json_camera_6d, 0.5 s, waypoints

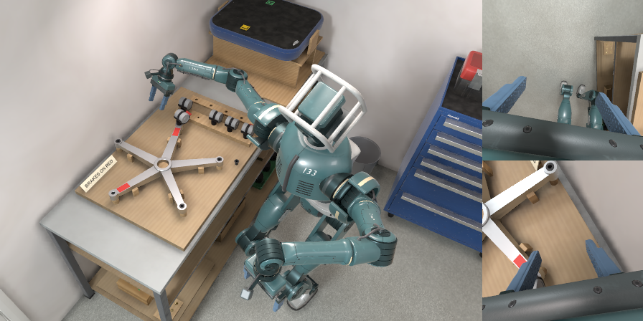R -385 -263 1903, -37 81 45, -69 -57 44, 71. L 58 360 1154, -5 65 76, -64 -60 48, 110. Base. Camera 1476, 5 -65 -76
{"right": {"position": [-0.385, -0.263, 1.903], "rotation": [-0.617, 0.149, -0.773, -0.693, -0.568, 0.444], "gripper": 0.071}, "left": {"position": [0.058, 0.360, 1.154], "rotation": [-0.769, 0.462, -0.443, -0.638, -0.604, 0.478], "gripper": 0.110}, "base": [0.000, 0.000, 0.000]}

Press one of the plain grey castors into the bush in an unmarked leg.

{"right": {"position": [-0.281, -0.325, 1.984], "rotation": [-0.440, 0.249, -0.863, -0.850, -0.425, 0.311], "gripper": 0.071}, "left": {"position": [0.058, 0.359, 1.154], "rotation": [-0.769, 0.462, -0.443, -0.638, -0.603, 0.478], "gripper": 0.110}, "base": [0.000, 0.000, 0.000]}
